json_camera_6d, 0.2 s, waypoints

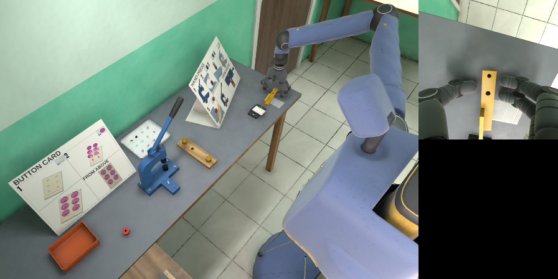R 372 -270 1787, 2 63 78, 86 39 -34, 40, tips 0 -32 158, 15 30 160, -15 30 160. Camera 1238, -3 -63 -78
{"arm": {"position": [0.372, -0.270, 1.787], "rotation": [0.516, -0.675, 0.528, 0.856, 0.389, -0.340], "gripper": 0.040, "thumb": [0.000, -0.032, 0.158], "index": [0.015, 0.030, 0.160], "middle": [-0.015, 0.030, 0.160]}}

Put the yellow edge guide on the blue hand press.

{"arm": {"position": [0.372, -0.270, 1.788], "rotation": [0.517, -0.674, 0.528, 0.856, 0.391, -0.339], "gripper": 0.023, "thumb": [0.000, -0.019, 0.158], "index": [0.015, 0.018, 0.160], "middle": [-0.015, 0.018, 0.160]}}
